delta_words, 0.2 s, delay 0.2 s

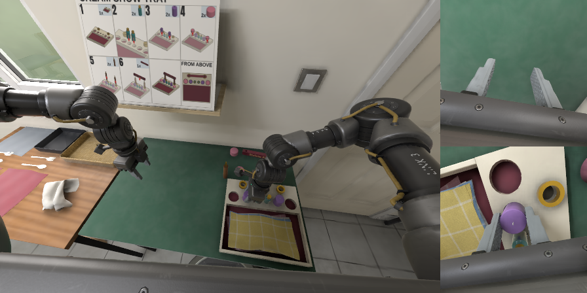R 116 605 255, -20 98 3, 16 0 99, 35. L -302 492 312, 0 100 0, 15 0 99, 55. Base. Head 3 49. Camera 1444, 0 75 66, 100 0 0

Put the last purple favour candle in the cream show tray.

R right 0 tipaway 0 open 24 L away 1 B500500500
